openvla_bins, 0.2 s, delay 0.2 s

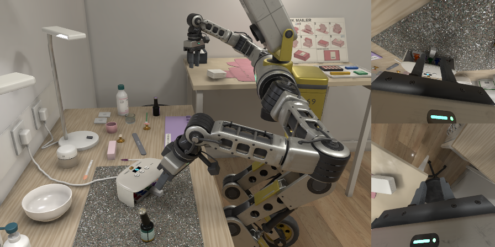R 42 -289 1582, 0 91 41, -62 32 -71, 35. L -56 155 871, -43 68 60, -53 35 -77, 37. Base. Camera 1314, 0 -91 -42

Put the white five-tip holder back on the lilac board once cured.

128 128 128 128 128 128 81 122 138 137 128 128 128 86 128 128 128
